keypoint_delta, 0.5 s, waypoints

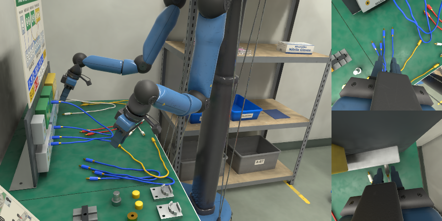R -507 542 1357, -41 90 -12, -28 0 96, 24. L -129 468 808, -41 89 20, 43 0 90, 24. Base. Camera 613, 3 39 92, 100 -7 0

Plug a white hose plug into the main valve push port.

R518464506499500503502500495 L501500500 B500500500
